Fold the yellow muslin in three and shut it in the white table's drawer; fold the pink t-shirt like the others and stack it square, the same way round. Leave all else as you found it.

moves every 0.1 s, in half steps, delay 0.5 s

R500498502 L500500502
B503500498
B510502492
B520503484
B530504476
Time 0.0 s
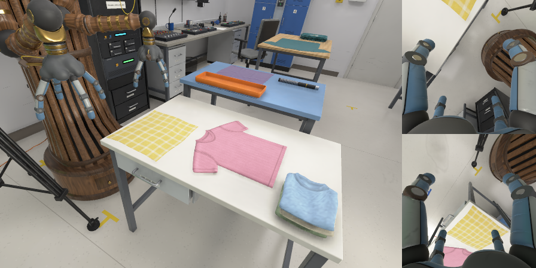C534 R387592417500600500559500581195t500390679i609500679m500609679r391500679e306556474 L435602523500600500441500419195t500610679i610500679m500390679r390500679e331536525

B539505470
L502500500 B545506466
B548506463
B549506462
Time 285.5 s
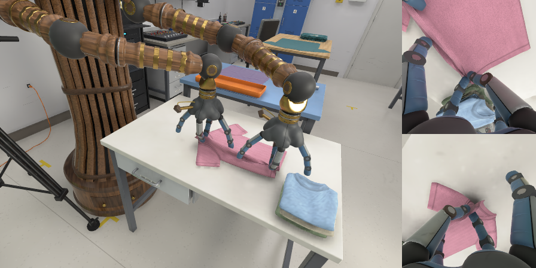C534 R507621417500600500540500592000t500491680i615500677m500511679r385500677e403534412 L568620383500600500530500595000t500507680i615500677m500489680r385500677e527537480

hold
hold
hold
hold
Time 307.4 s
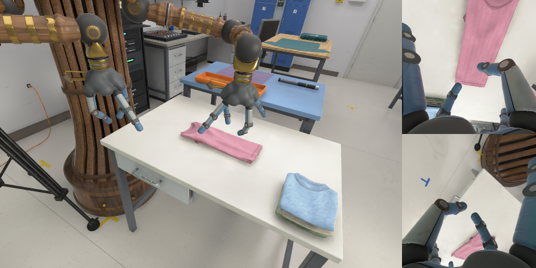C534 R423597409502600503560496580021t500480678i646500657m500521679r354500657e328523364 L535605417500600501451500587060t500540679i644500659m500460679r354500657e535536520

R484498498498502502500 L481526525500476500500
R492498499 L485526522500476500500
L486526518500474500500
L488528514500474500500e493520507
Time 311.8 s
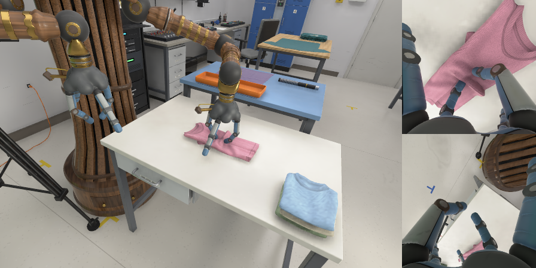C534 R411596405500600500564500577021t500480678i646500657m500521679r354500657e316520363 L526628429500600500413500549028t500523678i644500659m500475679r354500657e529555533

Lt500496500m500506499
Lt500501501m500506500
Lm500507499
Lt500492496i500500499m500513493r502500502
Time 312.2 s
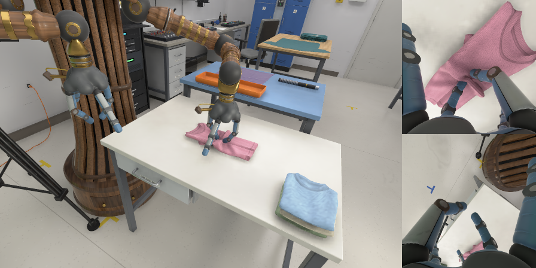C534 R411596405500600500564500577021t500480678i646500657m500521679r354500657e316520363 L526628429500600500413500549016t500516679i644500659m500481680r354500657e529555533

Lt500482490i497500502m500525483r506500505
Lt500474483i494500505m499536472r508500506
Lt500475483i493500505m499536472r508500506
Li495500504r508500506
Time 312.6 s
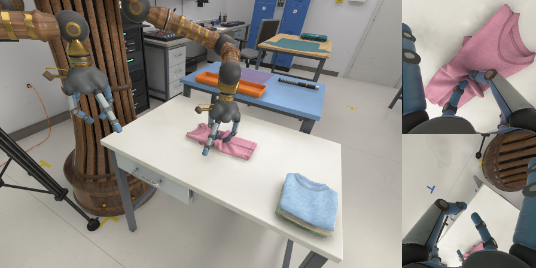C534 R411596405500600500564500577021t500480678i646500657m500521679r354500657e316520363 L526628429500600500413500549008t500512679i644500659m500485680r354500657e529555533

Li496500503r508500505
Lr508500505
Li499500501r508500505
Lr508500504
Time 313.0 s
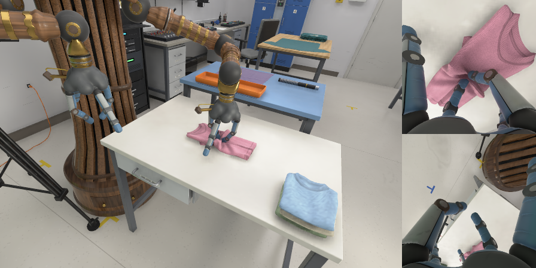C534 R411596405500600500564500577021t500480678i646500657m500521679r354500657e316520363 L526628429500600500413500549003t500510678i637500665m501488679r359500662e529555533

Lr508500504
Lr506500504
Lr504500503
Li499500500r505500503
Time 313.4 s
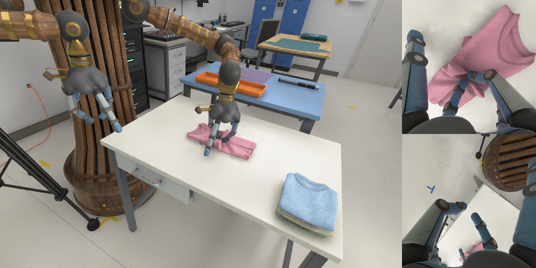C534 R411596405500600500564500577021t500480678i646500657m500521679r354500657e316520363 L526628429500600500413500549003t500510678i631500670m501488679r369500668e529556533

Lr505500503
Li498500501r504500502
Li494500503
hold
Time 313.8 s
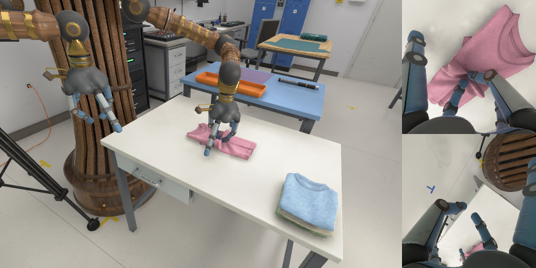C534 R411596405500600500564500577021t500480678i646500657m500521679r354500657e316520363 L526628429500600500413500549003t500510678i629500671m501488679r378500673e529556533

Li495500503
Li495500502
Li496500502
hold
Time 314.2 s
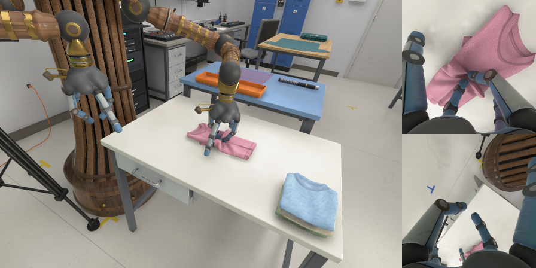C534 R411596405500600500564500577021t500480678i646500657m500521679r354500657e316520363 L526628429500600500413500549003t500510678i628500671m501488679r383500677e529556533

Li497500501
hold
Li497500501
hold
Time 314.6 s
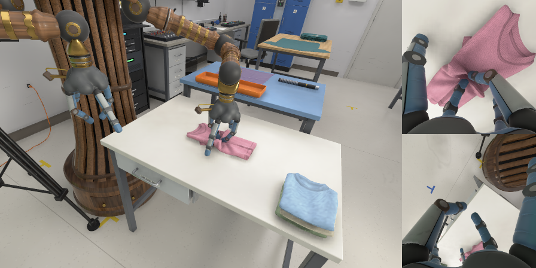C534 R411596405500600500564500577021t500480678i646500657m500521679r354500657e316520363 L526628429500600500413500549003t500510678i621500675m501488679r384500677e529556533

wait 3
L498500502
L498498502
L500494500
L498488500
L498482502
L498478502e505486495
L498476500e506486497
L498476500e505488493
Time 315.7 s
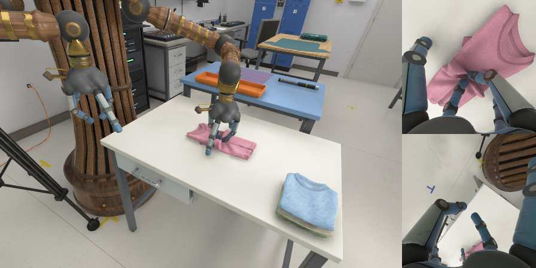C534 R411596405500600500564500577021t500480678i646500657m500521679r354500657e316520363 L526628429500600500413500549003t500510678i615500677m501488679r384500677e529555533

L498478500
L498478500
L498478500
L498478500
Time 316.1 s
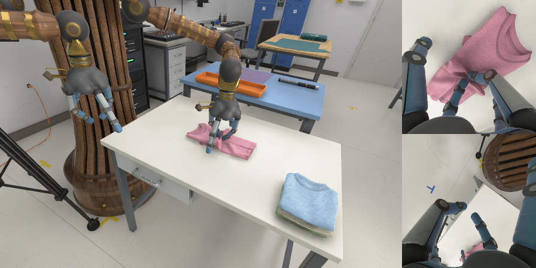C534 R411596405500600500564500577021t500480678i646500657m500521679r354500657e316520363 L527625429500600500413500549002t500510678i615500677m500488679r384500677e530553534

L498476500
L498476500
L498478502
L498478502
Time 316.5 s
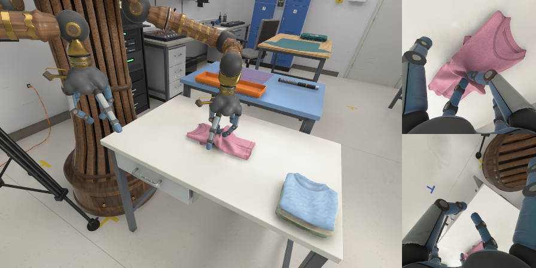C534 R411596405500600500564500577021t500480678i646500657m500521679r354500657e316520363 L526620429500600500413500549002t500509678i615500677m500488679r384500677e531551533

L498478500
L498478500
L498480500
L498484500e503488495
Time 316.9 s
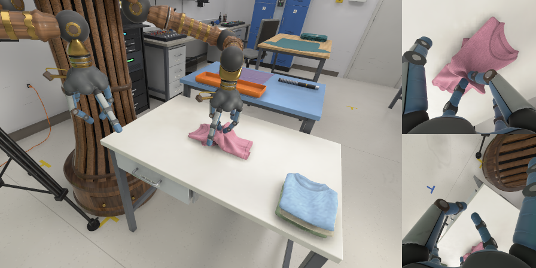C534 R411596405500600500564500577021t500480678i646500657m500521679r354500657e316520363 L527616429500600500413500549002t500509678i615500677m500488679r384500677e531549533

L498488500
L498492502
hold
hold
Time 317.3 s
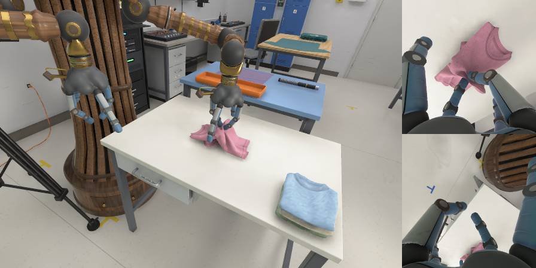C534 R411596405500600500564500577021t500480678i646500657m500521679r354500657e316520363 L527611429500600500413500549002t500509678i615500677m500488679r384500677e532547533

hold
hold
hold
hold
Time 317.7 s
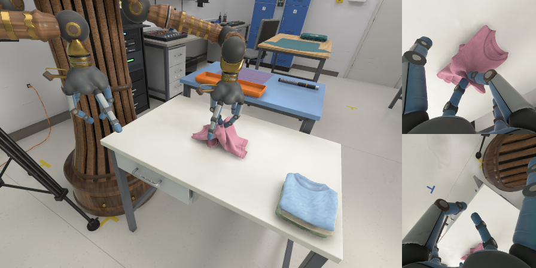C534 R411596405500600500564500577021t500480678i646500657m500521679r354500657e316520363 L527609429500600500413500549002t500509677i615500677m500488679r384500677e532545533

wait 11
L498494500
L498490500
L496486501
L496482501
L498476502
L498472502
L498468502
L498466500
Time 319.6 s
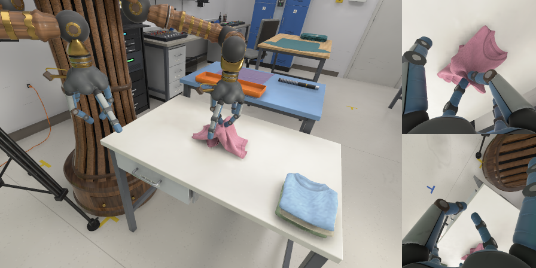C534 R411596405500600500564500577021t500480678i646500657m500521679r354500657e316520363 L527608429500600500413500549002t500509677i615500677m500488679r384500677e532545533

L498466500e505480491
L498468500e505478491
L498466500
L498466500
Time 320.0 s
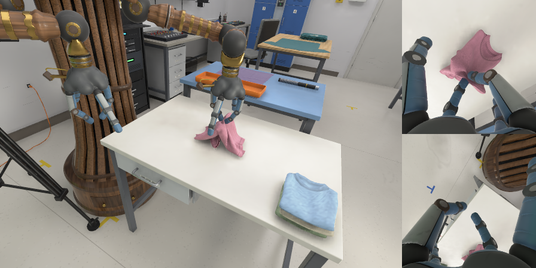C534 R411596405500600500564500577021t500480678i646500657m500521679r354500657e316520363 L526604429500600500413500549002t500509677i615500677m500488679r384500677e533543533

L498468500
L498470500e505478491
L498470500e506462497
L500468500e506450499
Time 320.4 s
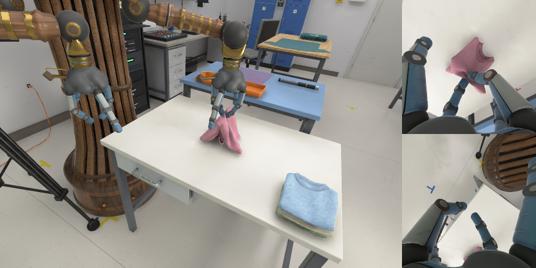C534 R411596405500600500564500577021t500480678i646500657m500521679r354500657e316520363 L527597429500600500413500549002t500509677i615500677m500488679r384500677e534539532

L500468500500504500500e505454493
L502470498500508500500
L503468495500512500500
L507466493500514502500
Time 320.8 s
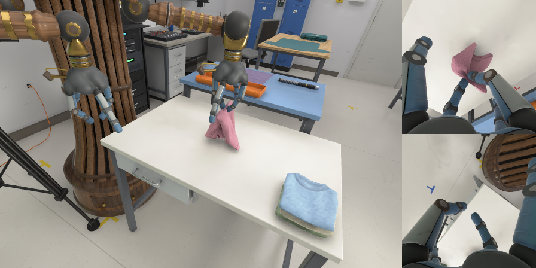C534 R411596405500600500564500577021t500480678i646500657m500521679r354500657e316521363 L527590429500600500413500549002t500509677i615500677m500488679r384500677e535535532

L509470491500516500500
L513472488500516500500
L513476488500514500500
L513482488500516498500
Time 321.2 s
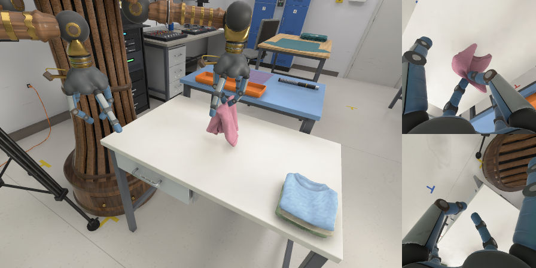C534 R411597405500600500564500577021t500480678i646500657m500521679r354500657e316521363 L527584428501600500414500552002t500509677i615500677m500488679r384500677e536526532

L513486488499520496500
L513488488499526496500e502484484
L514490486499528494500
L514492486499526494500
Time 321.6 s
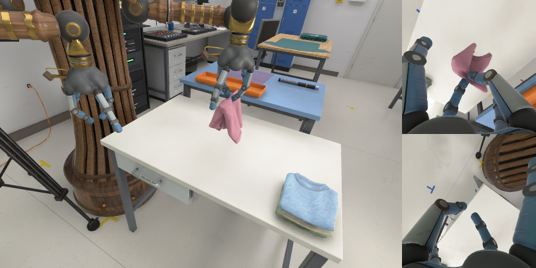C534 R411596405500600500564500577021t500480678i646500657m500521679r354500657e316521363 L530577426500600500421500562002t500509677i615500677m499488679r384500677e536522529

L514492486499526494500
L514492486499528494500
L516492486499528494500
L516492484499528496500
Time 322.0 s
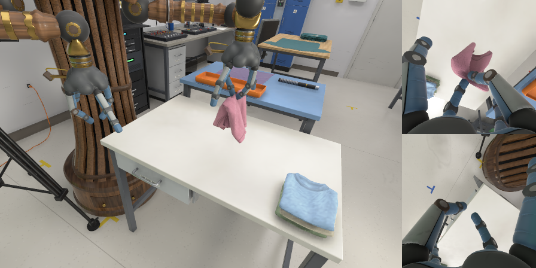C534 R411596405500600500564500577021t500480678i646500657m500521679r354500657e316521363 L533574423501600500432501573002t500509677i615500677m499488679r384500677e536520526

L518492483499528496500
L518494483499526494500e500490484
L520494483499526494500
L520494481499528494500m503536472
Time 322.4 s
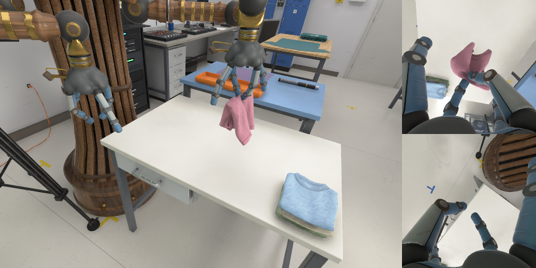C534 R411596405500600500564500577021t500480678i646500657m500521679r354500657e316521363 L537573420505600499449503586002t500509677i615500677m498488679r384500677e536518524

L520496481499528494500
L520496483499526494500
L520496483499524494500
L518494483499520496500
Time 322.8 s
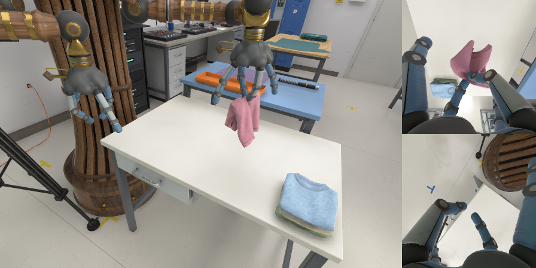C534 R411596405500600500564500577021t500480678i646500657m500521679r354500657e316521363 L542572416508600497469505595001t500509677i615500677m497488679r384500677e536517521

L512496486499518496500
L511496490499514496500e500494488
Re502502500 L507496493500510498500
L504498497498506498500e499498494
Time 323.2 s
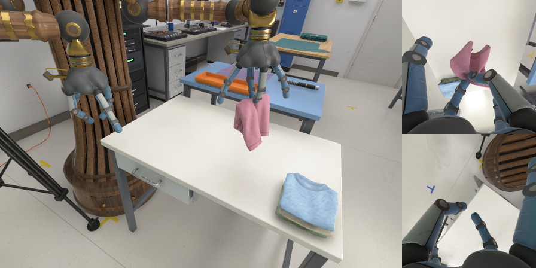C534 R411596405500600500564500577021t500480678i646500657m500521679r354500657e316521363 L547572411510599495491506599001t500508677i615500677m497488679r384500677e536516518

L500500500e500498498
Le499498492
L496496501500500500500
hold
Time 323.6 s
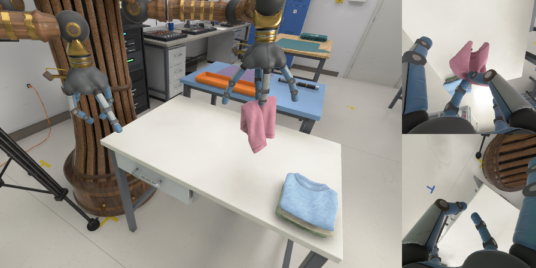C534 R411596405500600500564500577021t500480678i646500657m500521679r354500657e316520363 L551571408512599494505505600001t500508677i615500677m496488679r385500677e536515516

L498498500
hold
hold
hold
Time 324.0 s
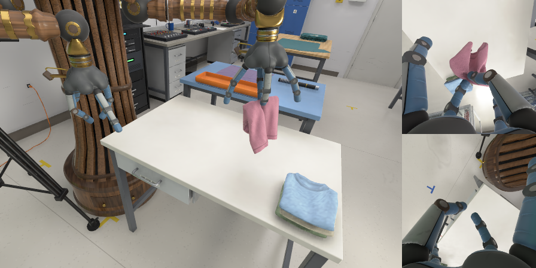C534 R411596405500600500564500577021t500480678i646500657m500521679r354500657e316520363 L552571407512599493508506600001t500508677i615500677m496488679r385500677e536515516

hold
hold
hold
hold
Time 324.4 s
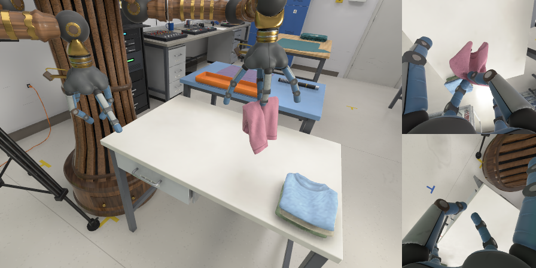C534 R411596405500600500564500577021t500480678i646500657m500521679r354500657e316520363 L552571407512599493508506600001t500508677i615500677m496488679r385500677e536515516

hold
hold
hold
hold
hold
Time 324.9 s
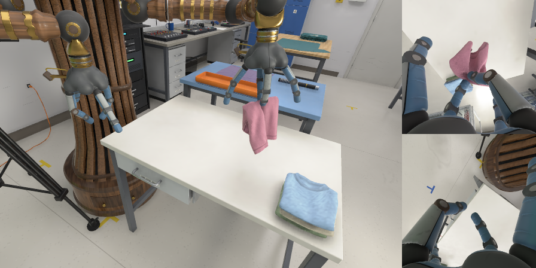C534 R411596405500600500564500577021t500480678i646500657m500521679r354500657e316520363 L552571407512599493508506600001t500508677i615500677m496488679r385500677e536515516

R502498498502500498500
R507496495501500494500
R515494490500500488500
R522494485502502484500
R527492478503502479500
